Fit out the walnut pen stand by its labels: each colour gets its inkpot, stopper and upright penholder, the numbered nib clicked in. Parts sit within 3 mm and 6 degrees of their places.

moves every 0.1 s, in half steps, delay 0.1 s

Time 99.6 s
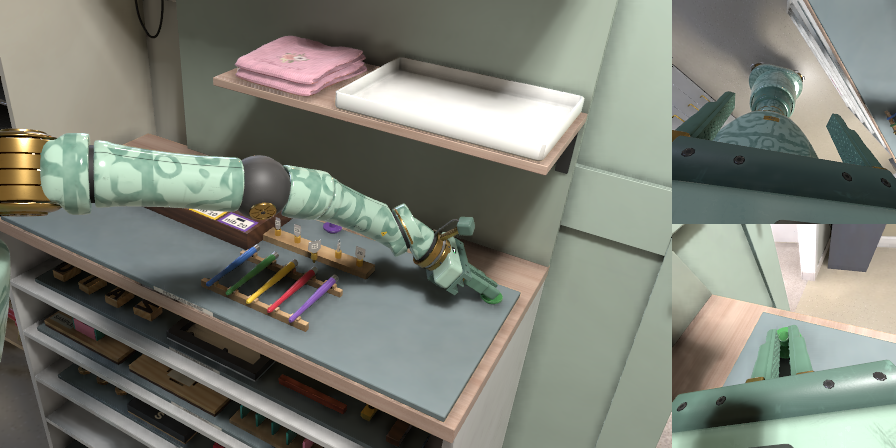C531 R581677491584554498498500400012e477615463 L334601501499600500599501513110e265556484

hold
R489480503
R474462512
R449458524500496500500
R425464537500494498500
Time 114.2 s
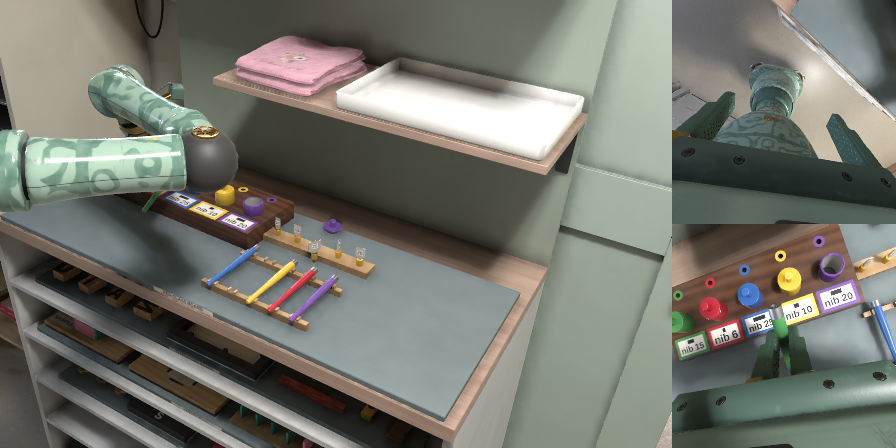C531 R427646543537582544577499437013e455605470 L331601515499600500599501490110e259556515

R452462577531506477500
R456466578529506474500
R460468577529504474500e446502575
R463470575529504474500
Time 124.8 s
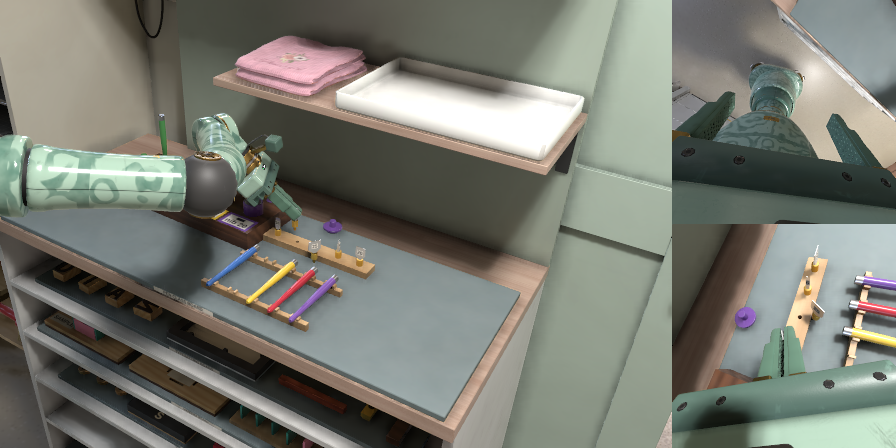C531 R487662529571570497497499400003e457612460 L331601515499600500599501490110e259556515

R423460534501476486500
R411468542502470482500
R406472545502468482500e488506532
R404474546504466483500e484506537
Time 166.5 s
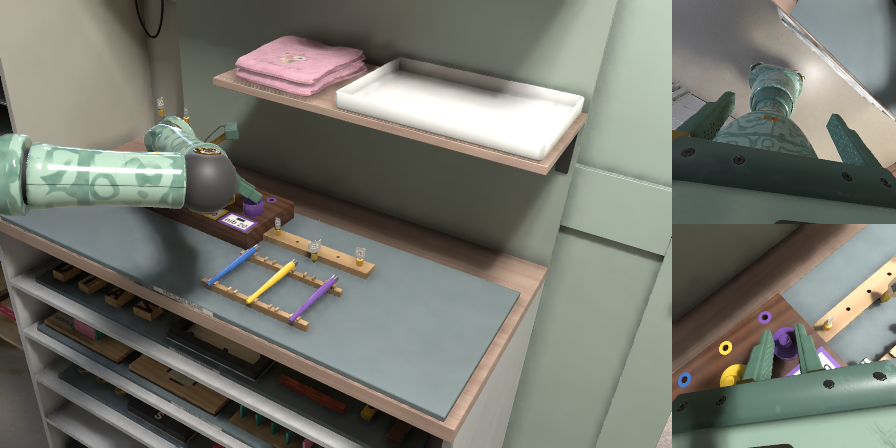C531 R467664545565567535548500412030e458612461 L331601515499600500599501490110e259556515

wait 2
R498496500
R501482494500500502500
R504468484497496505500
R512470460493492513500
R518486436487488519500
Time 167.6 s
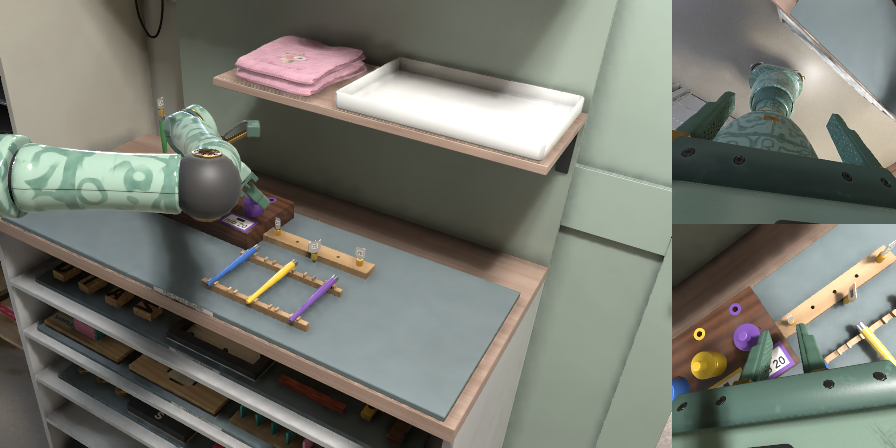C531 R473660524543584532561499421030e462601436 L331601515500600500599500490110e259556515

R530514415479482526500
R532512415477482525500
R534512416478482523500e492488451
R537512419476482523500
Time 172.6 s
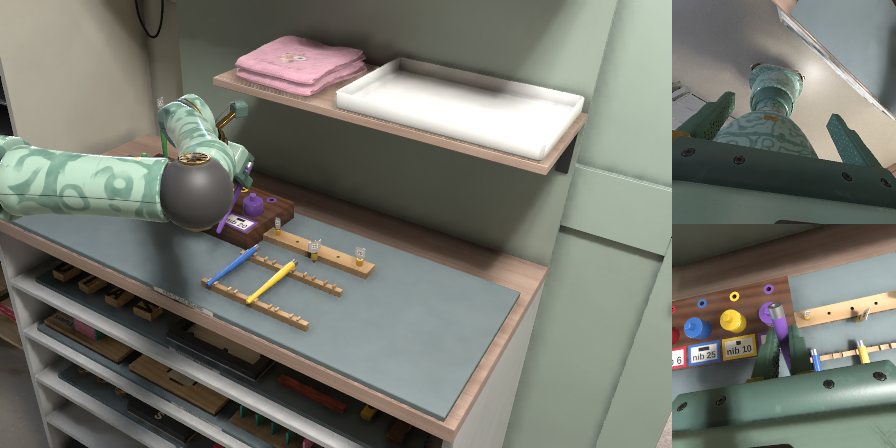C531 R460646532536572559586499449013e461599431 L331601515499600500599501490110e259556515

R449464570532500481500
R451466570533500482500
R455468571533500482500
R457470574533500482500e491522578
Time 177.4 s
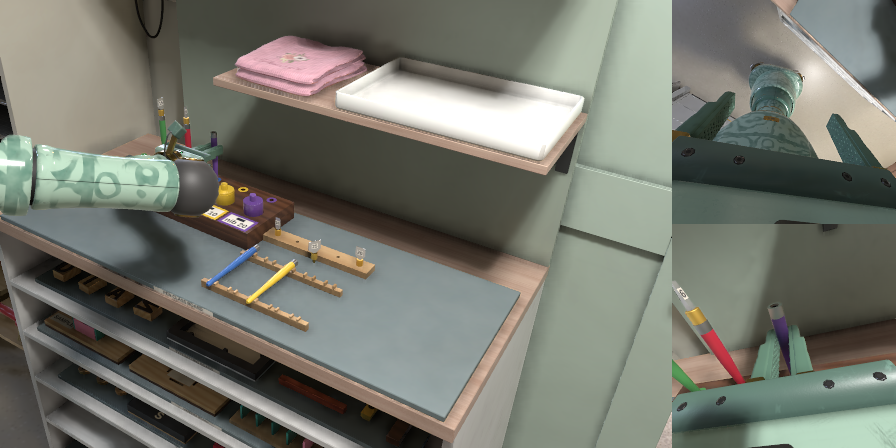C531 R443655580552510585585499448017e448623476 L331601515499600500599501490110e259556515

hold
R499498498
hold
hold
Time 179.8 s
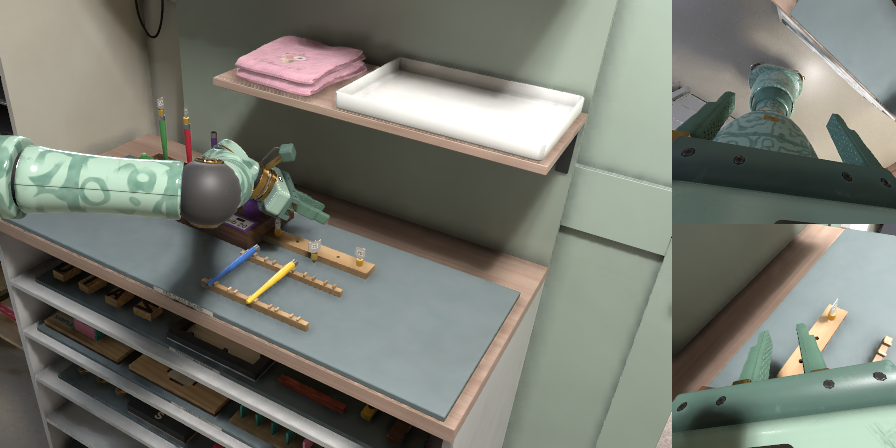C531 R507662521580558515519500402031e461607444 L331601515500600500599500490110e259556515

R567510445498526516500
R550506459499518512500
R532504473500512508500
R516500487
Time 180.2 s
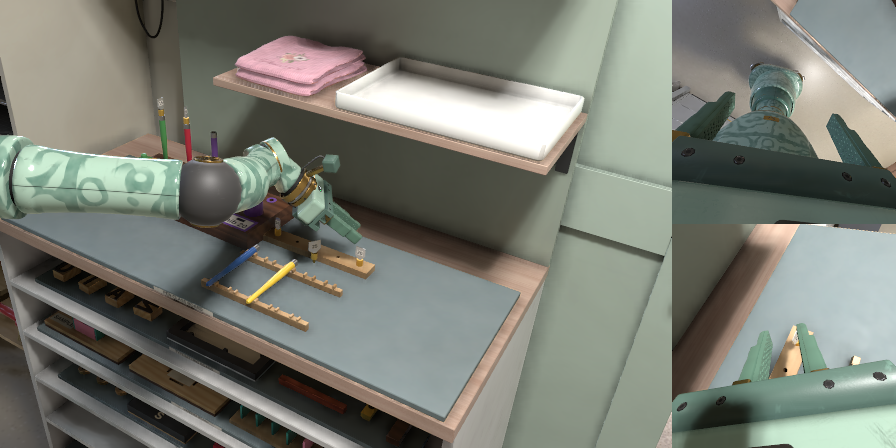C531 R520664510574567501501500400031e461606444 L331601515500600500599501490110e259556515

hold
R500498498
hold
R498502500
R499520498
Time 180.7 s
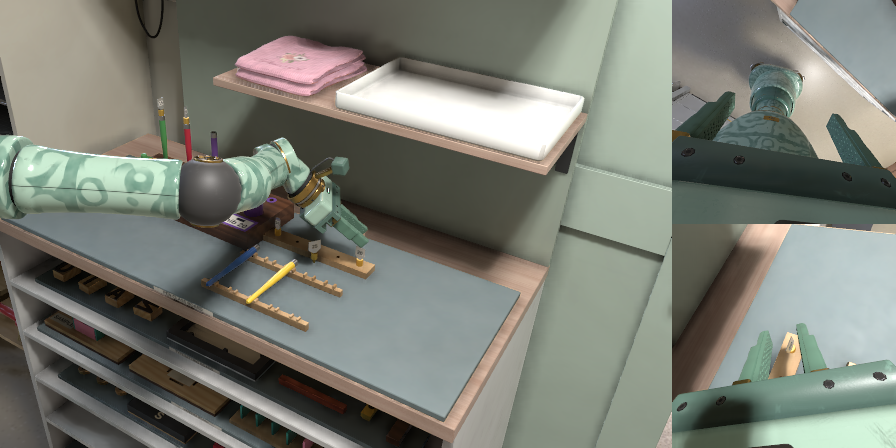C531 R521664510574567501501500400031e461606443 L331601515499600500599501490110e259556515

R501538496
R501542496
R500534498
R499520498
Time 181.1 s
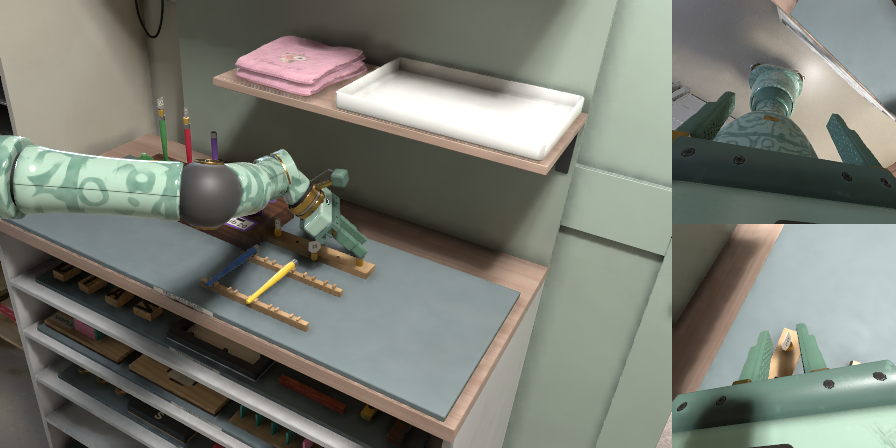C531 R521672509574567500501500400031e461609445 L331601515499600500599501490110e259556515

R498506500
hold
hold
R500498500500500500470
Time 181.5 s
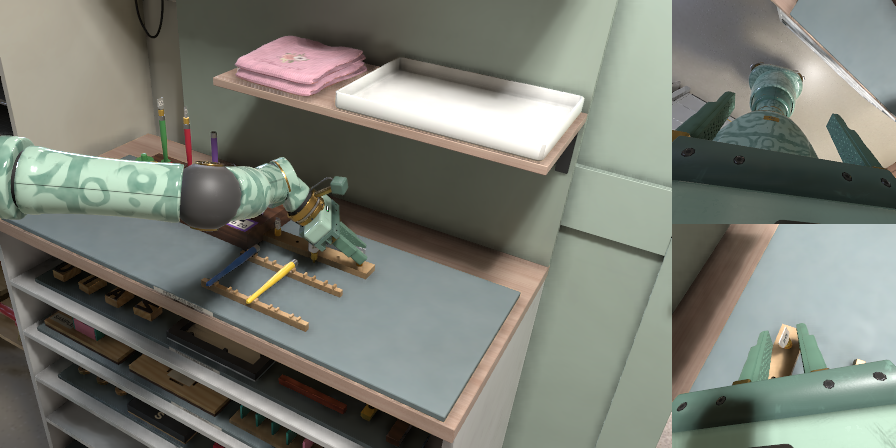C531 R521673509574567501501500400031e461609445 L331601515499600500599501490110e259556515

hold
hold
hold
hold
hold
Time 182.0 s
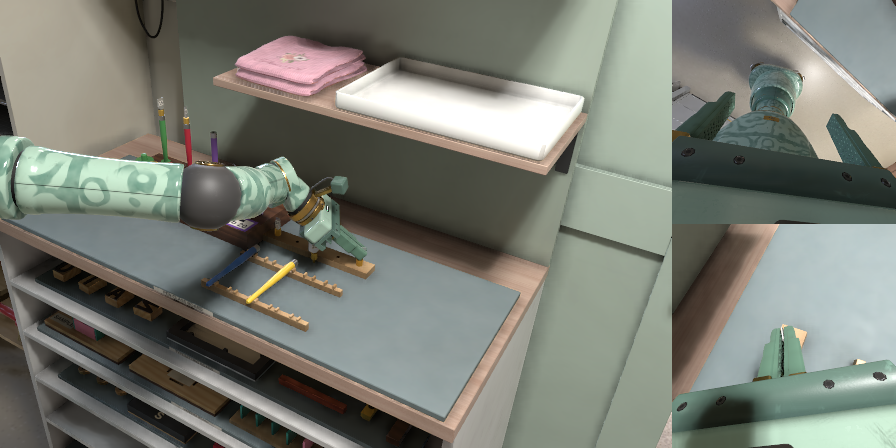C531 R521673509574567500501500400003e461609445 L331601515499600500599501490110e259556515

R499484498
R498468500
R485460509499498496500
R470462521500494490500
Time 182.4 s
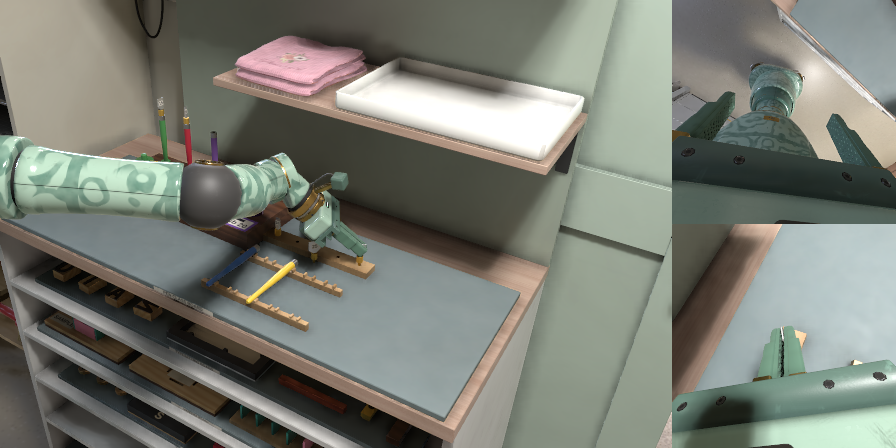C531 R520668510575566501501500400003e461608444 L331601515499600500599501490110e259556515

R452464533502490484500
R440466541501486480500
R428468550502484476500
R418468556504482474500
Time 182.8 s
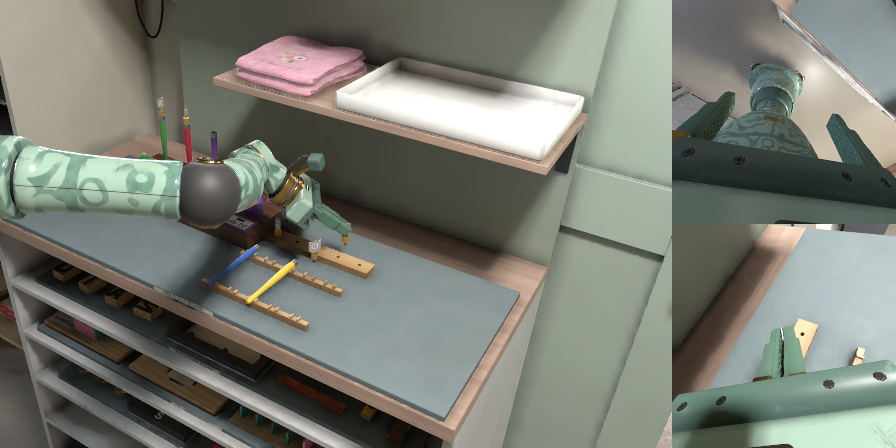C531 R508661518583555509511500401003e461608445 L331601515499600500599501490110e259556515

R411466560506480475500e494514532
R408466561506480477500e493514537
R408466561505478481500e492514541
R408466561503478486500
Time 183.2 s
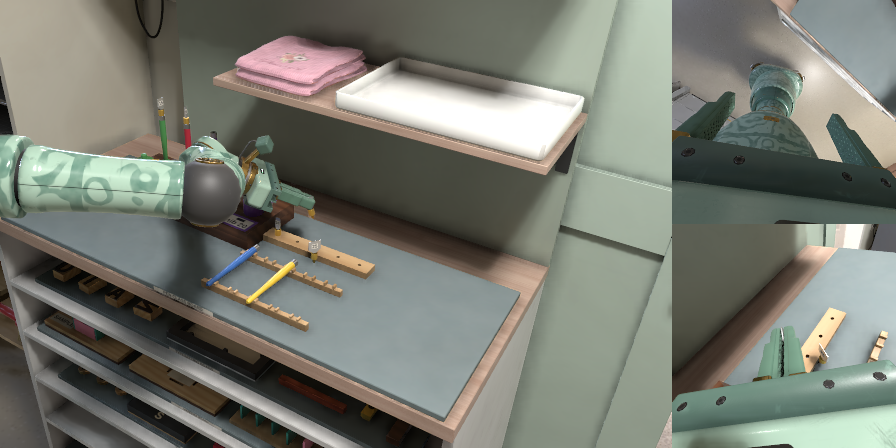C531 R491655530588542522524500403003e460611453 L331601515499600500599501490110e259556515

R408464563502478492500
R406464563500478498500
R408464563499476504500
R410464562496476509500
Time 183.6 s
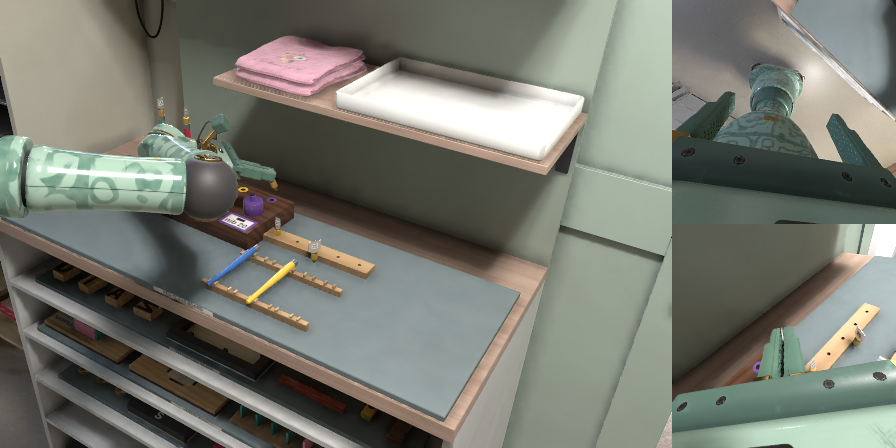C531 R469647545584538538541500409003e457614462 L331601515499600500599501490110e259556515

R410464564493476513500
R410464564489476518500
R412464564486474521500e475484558
R415464561484476523500e473478557
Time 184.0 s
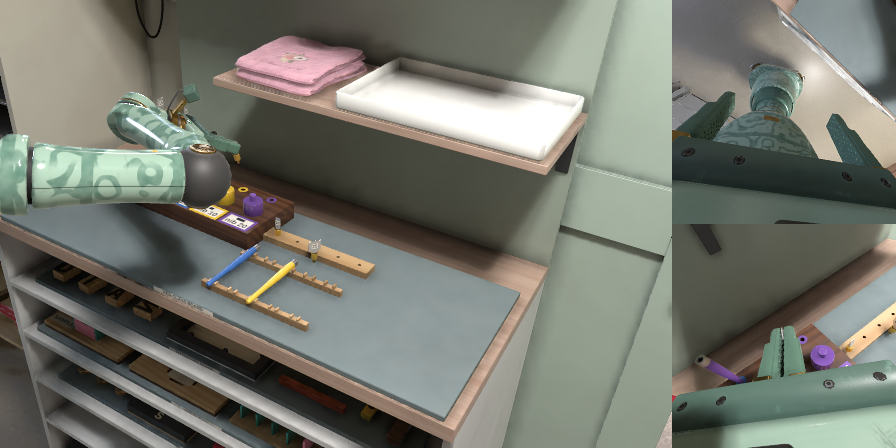C531 R450640559571551548557499418003e452613474 L331601515499600500599501490110e259556515

R422468555484478521500
R432474549485480519500
R450482537488486514500
R467488523492490508500
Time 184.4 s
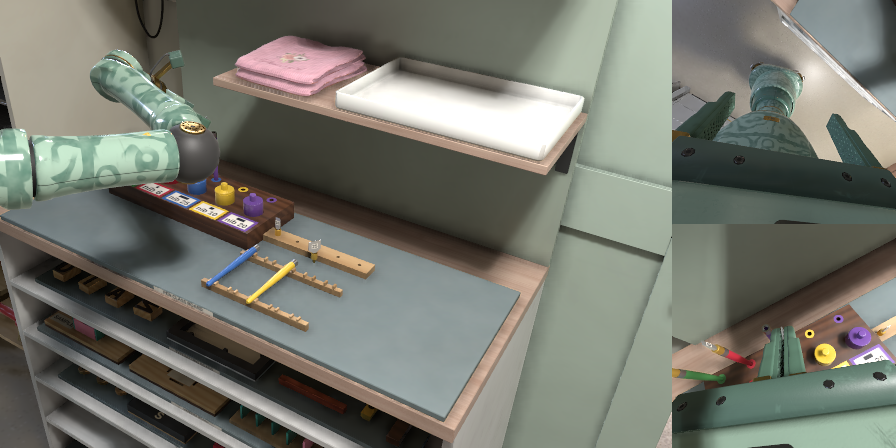C531 R436635569557565551567499426003e446610484 L331601515499600500599501490110e259556515

R485492511
hold
hold
hold
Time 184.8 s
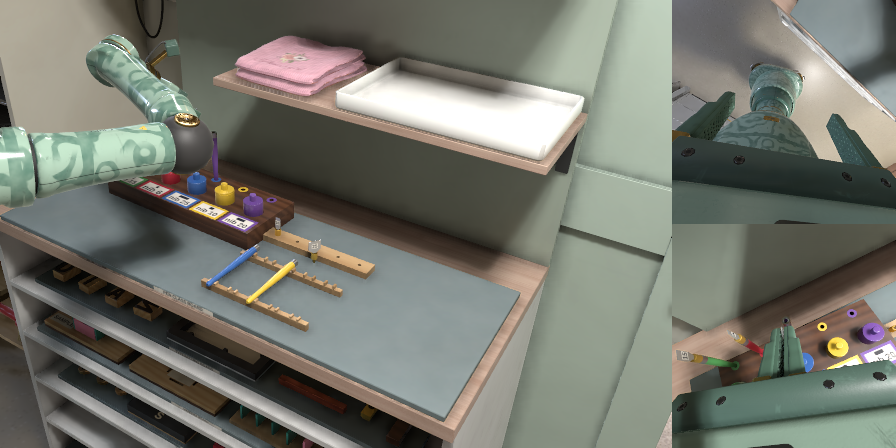C531 R433633571554567551570499428003e445609486 L331601515499600500599501490110e259556515

R511500507
R520500517
R525502523
R527502525500500500500
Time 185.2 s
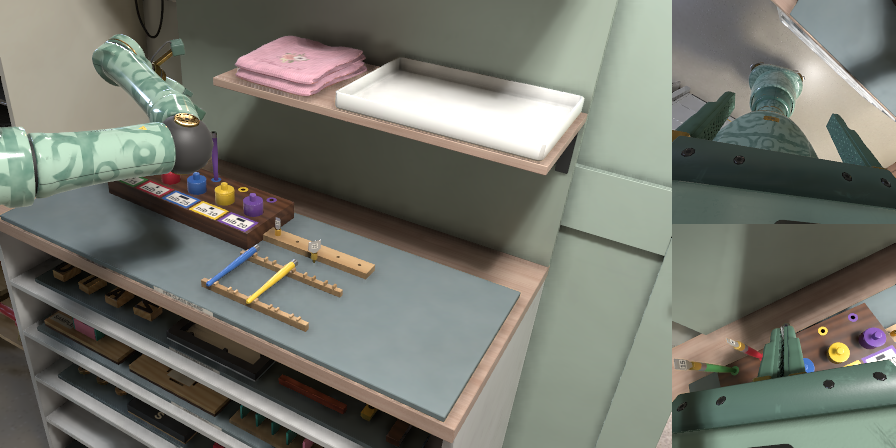C531 R437634574554567551569499428003e444610486 L331601515500600500599501490110e259556515

R527502525
R524500520
R514504512
R505508503
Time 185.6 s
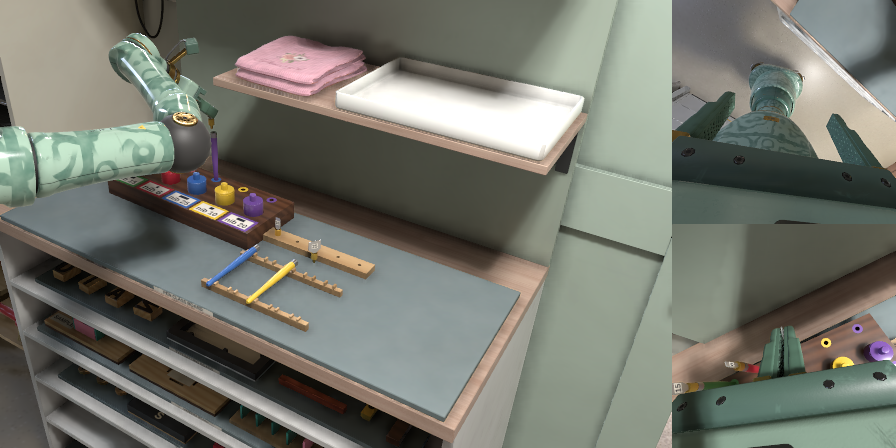C531 R442635579554567551569499428003e443610487 L331601515499600500599501490110e259556515

R500512500
R500512498
R499512498
R499510498
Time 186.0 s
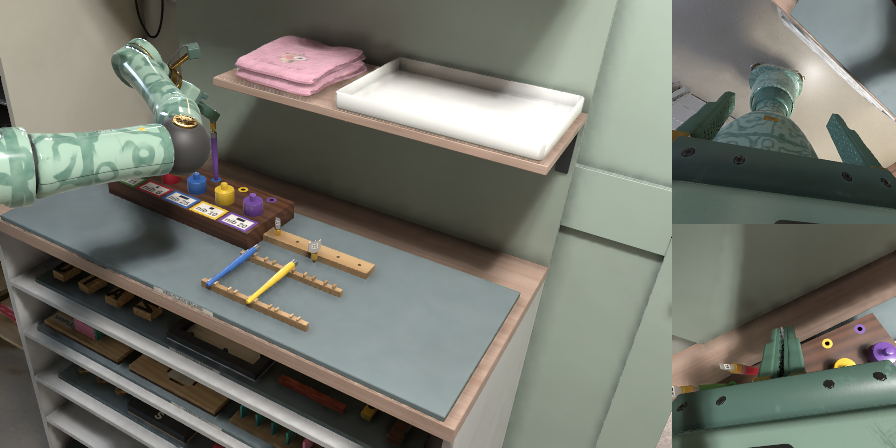C531 R442638579554567551569499428003e444611487 L331601515500600500599501490110e259556515

hold
hold
hold
R500502500
R500506500
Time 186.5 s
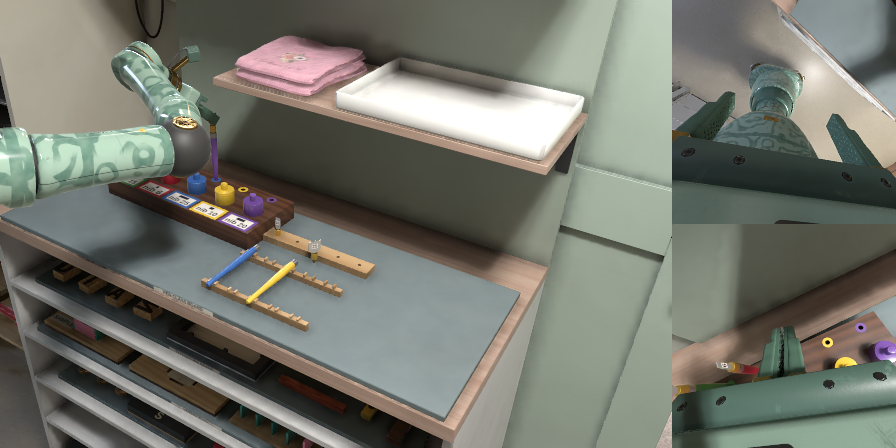C531 R442639579554567551569499428003e443611487 L331601515500600500599501490110e259556515

R500510500498500501500
R500516498
R500526500495500503500
R502538500493500504500
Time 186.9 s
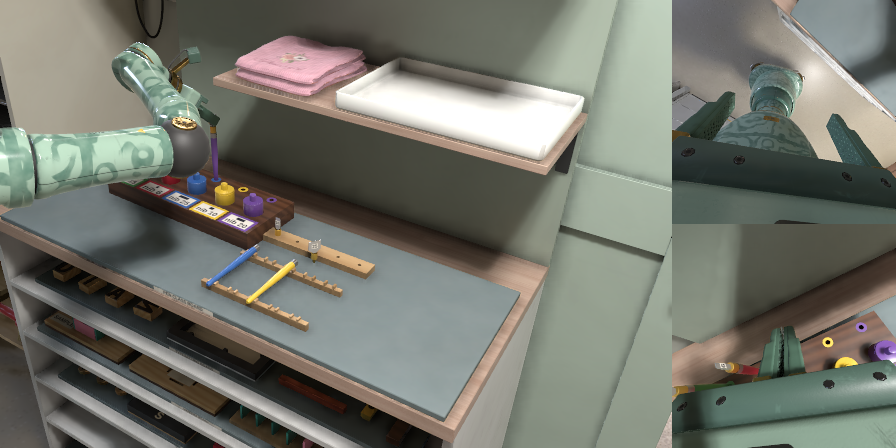C531 R442639579554567551569499428003e443612487 L330601514500600501599500490110e259556515

R504544501490498506500
R504550501
hold
R503552503
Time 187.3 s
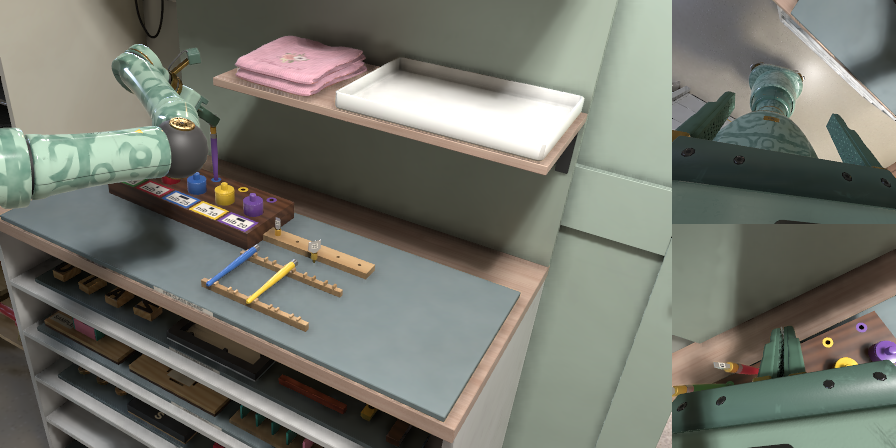C531 R442639579554567551570499428003e443612487 L330601514500600501599500490110e259556515

R503552503488500507500
hold
hold
R504536501492500506500
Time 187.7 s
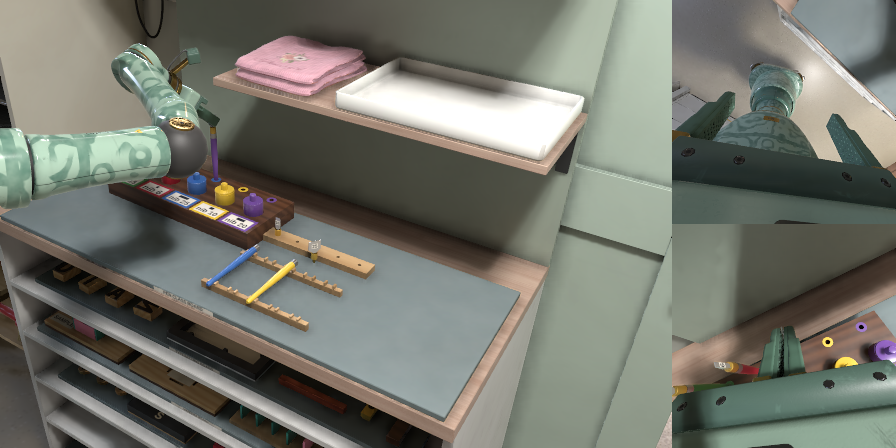C531 R442639579554567551569499428003e443612487 L330601514500600501599500490110e259556515

R502522500495500503500
R502510500497500503500
R500500500500500502500
R500492500
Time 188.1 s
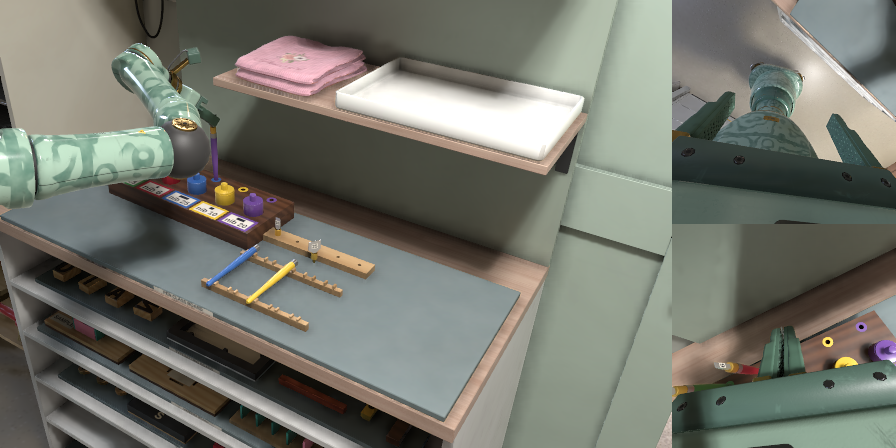C531 R442639579554567551569500428003e444612487 L331601515500600500599500490110e259556515

R500486500
R499486498
hold
hold
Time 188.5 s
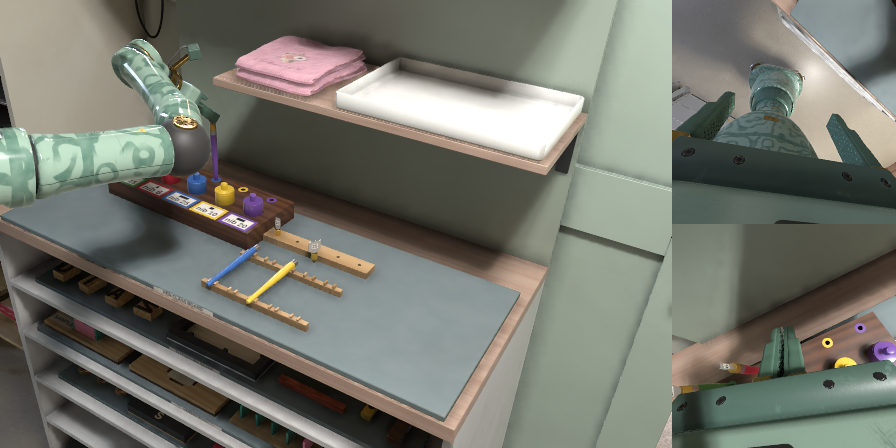C531 R442637579554567551569500428003e444611487 L331601515500600500599501490110e259556515

R500500500
hold
R498506500
R499512498
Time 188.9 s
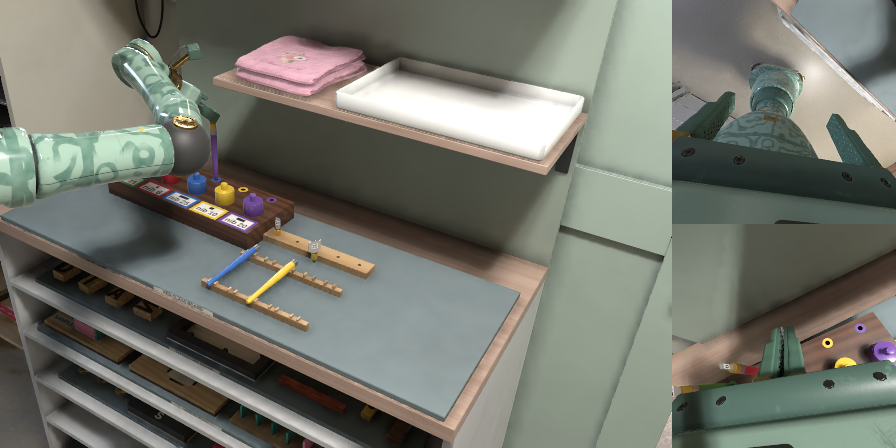C531 R442638579553567551569500428003e443611487 L331601515500600500599501490110e259556515

R500512498
hold
hold
hold
R498500500500500500533
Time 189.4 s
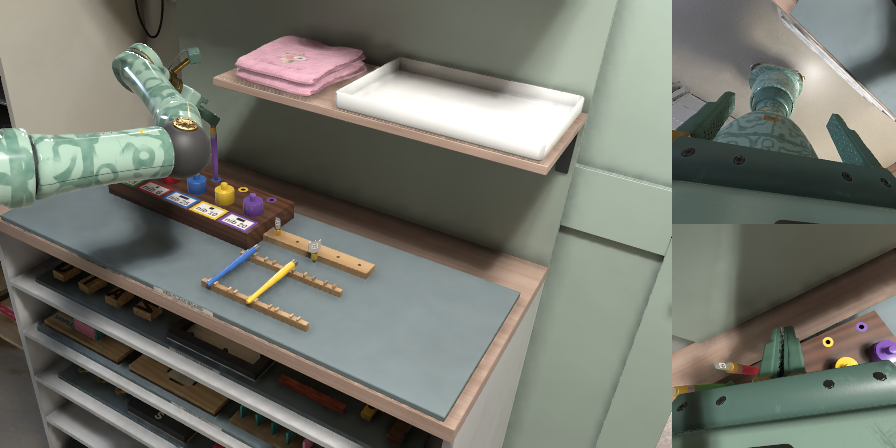C531 R442639579553567551569500428003e444612487 L331601515500600500599501490110e259556515

hold
hold
hold
hold
hold
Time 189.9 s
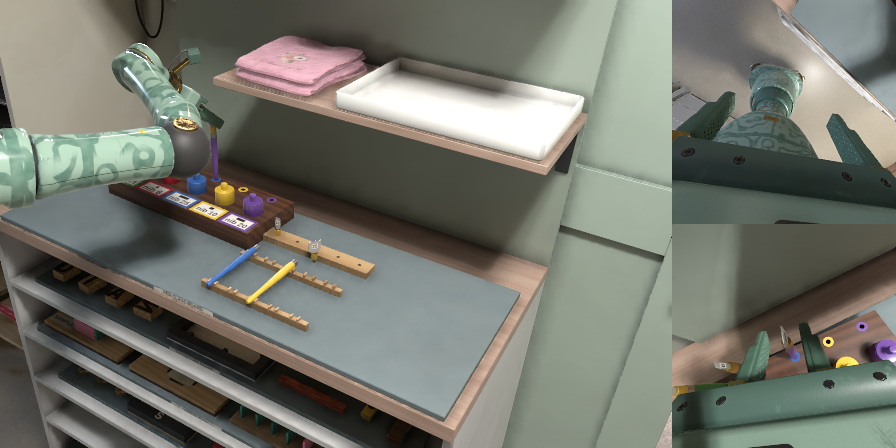C531 R442639579553567551569500428036e443612487 L331601515500600500599501490110e259556515

R500502500503498497500
R500508500506496491500
R502514500514492487500
R501520502518490484500
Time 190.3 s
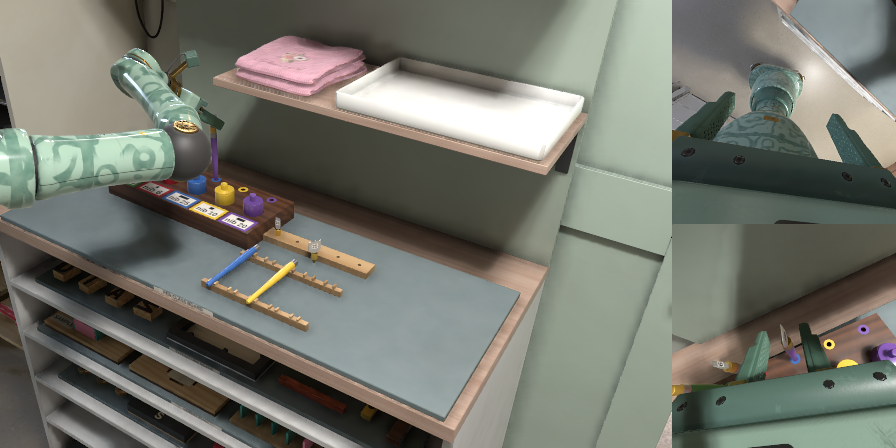C531 R442641579555562556571499430036e445614485 L331601515500600500599501490110e259556515

R500524502521488481500
R500524502524486479500
R500524502526486480500
R500524502525486482500
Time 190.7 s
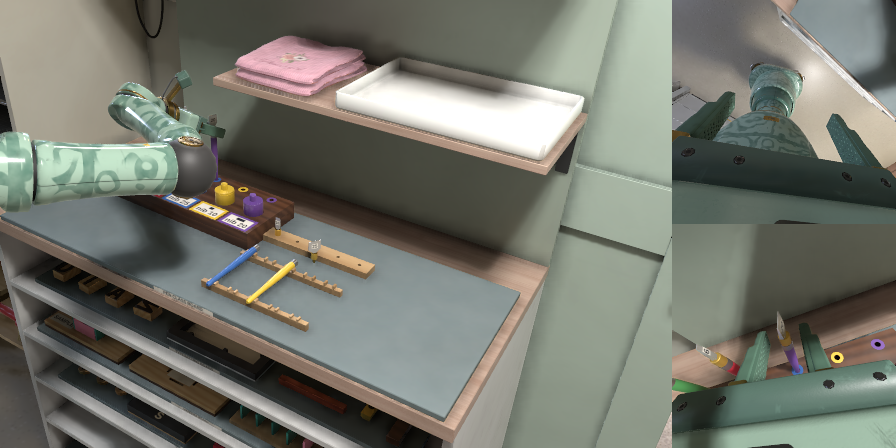C531 R442646580558543570577499437036e447618480 L331601515500600500599500490110e259556515

R500524502527486482500
R500524502527488482500
R498522501525488484500
R498516501522490485500
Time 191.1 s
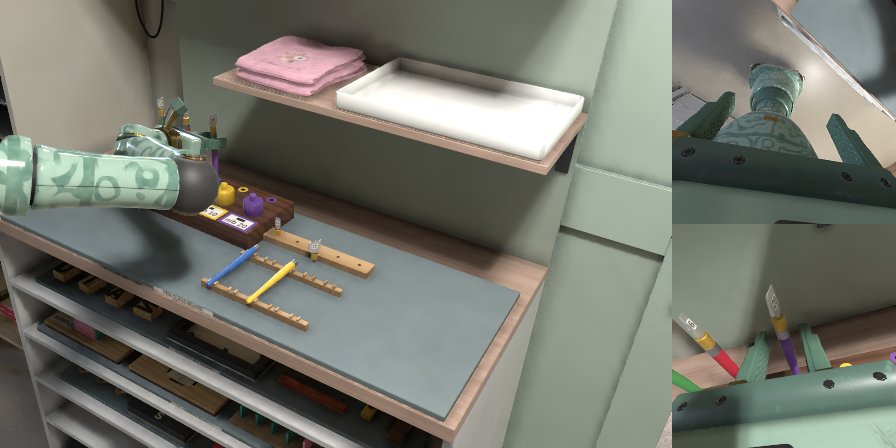C531 R442651581555521581583500444036e448623476 L331601515500600500599501490110e259556515

R500514500517492488500
R498510500512494493500
R498506500507496496500
hold
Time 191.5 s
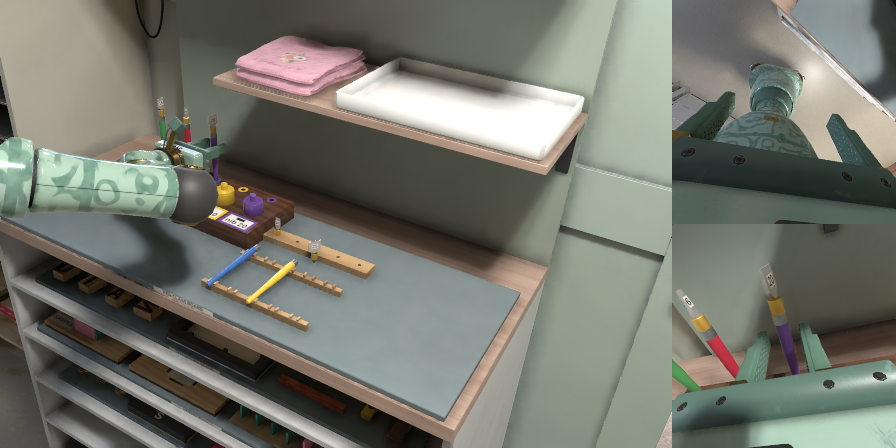C531 R442654581552510585585500448036e447626475 L331601515500600500599501490110e259556515

hold
hold
R503498497
R508498494
hold
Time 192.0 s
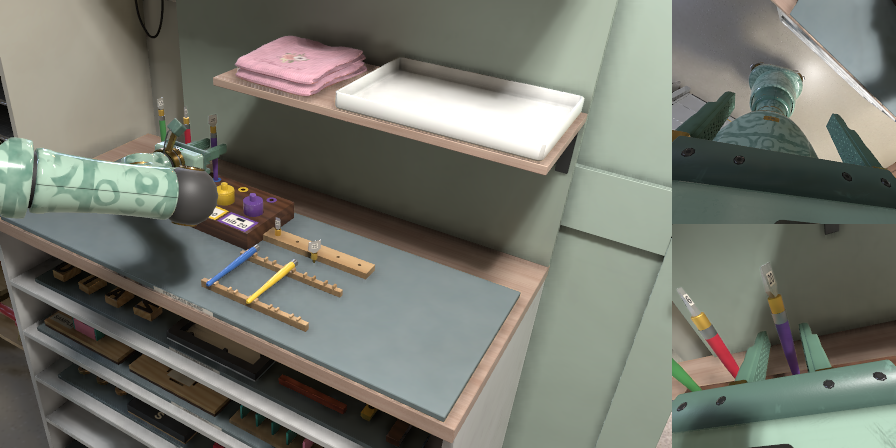C531 R443654580552510585585500448036e448626474 L331601515500600500599501490110e259556515

hold
hold
R500500500500500500464
hold
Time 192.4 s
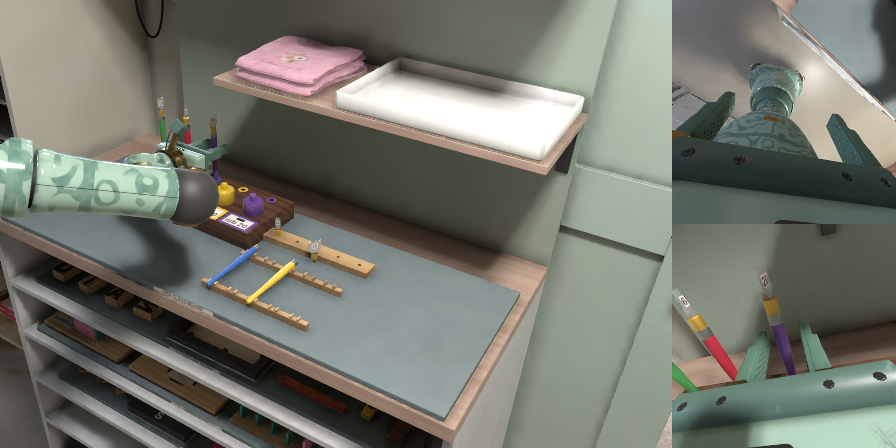C531 R443654580552510585585500448035e448626474 L331601515500600500599501490110e259556515

hold
hold
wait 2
R498480500
R499462498
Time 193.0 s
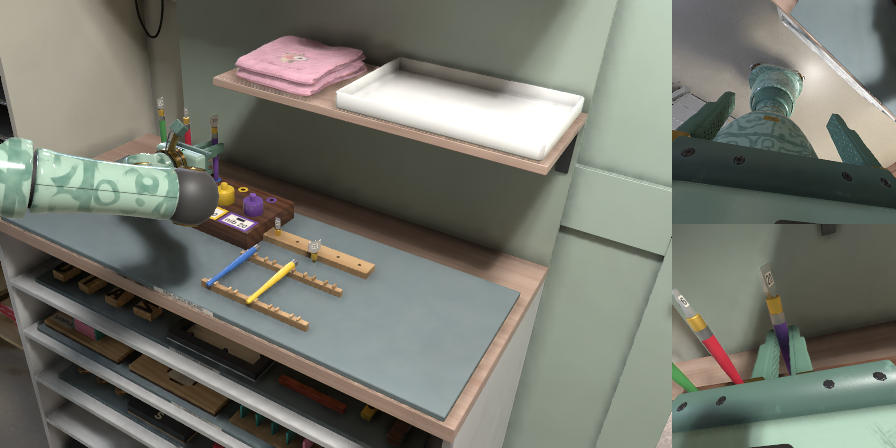C531 R443654580552510585585500448013e448625474 L331601515499600500599501490110e259556515

R500452498e511474497
R503454495
R519462482
R538472464
